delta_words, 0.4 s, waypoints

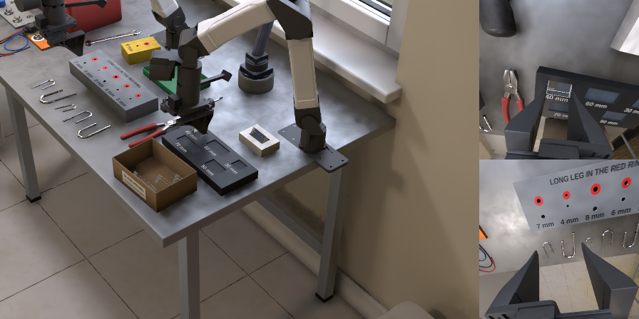R -424 1129 1848, -3 100 -3, 64 -1 -77, 75. L -76 1211 1611, -8 100 -6, 62 0 -78, 39. Camera 1252, 1 63 77, 100 -2 0

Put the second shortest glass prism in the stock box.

R right 0 L right 1 up 2 tipaway 0 close 2
